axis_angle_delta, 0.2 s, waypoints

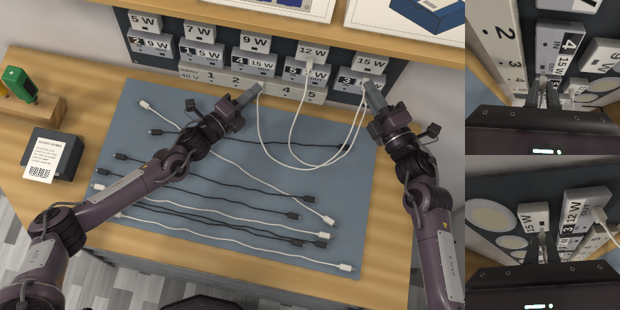R 715 -263 277, 82 57 0, 0 0 -100, 13. L 712 -12 177, 82 -57 1, -1 0 100, 13. Base. Camera 149 -68 1202, 35 7 -93, 21 -98 0

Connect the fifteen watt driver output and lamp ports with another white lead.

right position: 0.5 -0.1 0.0; gripper: 0.0
left position: 0.4 0.0 -0.1; gripper: 0.0
base: 0.1 0.0 0.0
